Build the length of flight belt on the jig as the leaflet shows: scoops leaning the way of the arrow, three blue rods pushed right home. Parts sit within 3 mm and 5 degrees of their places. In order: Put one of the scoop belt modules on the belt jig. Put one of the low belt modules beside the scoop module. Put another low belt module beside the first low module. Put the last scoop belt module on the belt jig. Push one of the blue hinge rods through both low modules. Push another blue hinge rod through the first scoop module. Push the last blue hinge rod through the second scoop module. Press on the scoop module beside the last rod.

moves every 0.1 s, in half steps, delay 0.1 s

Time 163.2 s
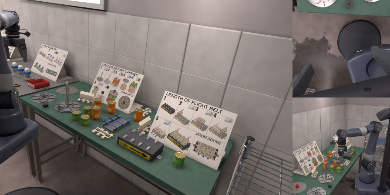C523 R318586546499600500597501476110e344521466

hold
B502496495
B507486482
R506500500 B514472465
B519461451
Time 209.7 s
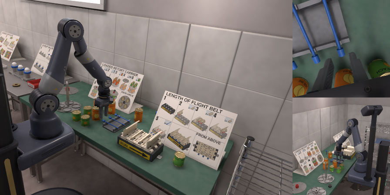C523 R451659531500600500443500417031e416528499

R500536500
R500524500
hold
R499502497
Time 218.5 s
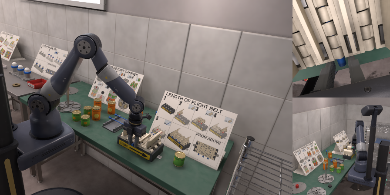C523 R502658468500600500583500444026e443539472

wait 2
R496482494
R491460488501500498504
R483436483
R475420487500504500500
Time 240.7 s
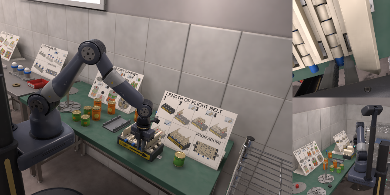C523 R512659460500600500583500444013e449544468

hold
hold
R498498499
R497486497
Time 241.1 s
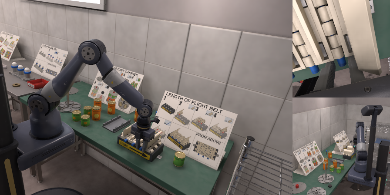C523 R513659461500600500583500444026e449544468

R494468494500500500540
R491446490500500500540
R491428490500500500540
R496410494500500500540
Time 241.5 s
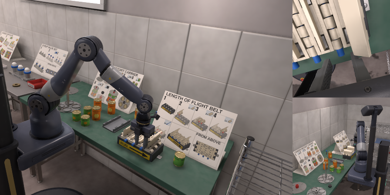C523 R511650459501600500583500444042e445541468

R499402502499500502534
R502408507
R505424510
R505444508500500500500
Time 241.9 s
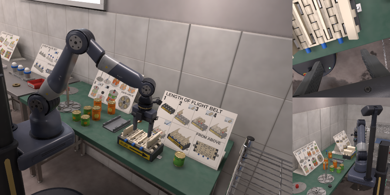C523 R512630459500600500583500444078e437535469

R502466505
R501484503
hold
hold
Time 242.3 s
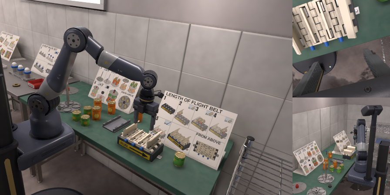C523 R512624460500600500583500444080e434533470

hold
hold
hold
hold
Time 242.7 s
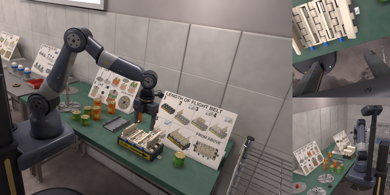C523 R512624460500600500583500444080e434533470

hold
hold
hold
hold
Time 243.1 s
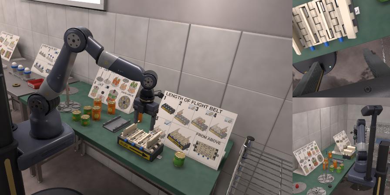C523 R512624460500600500583500444080e434533470

done
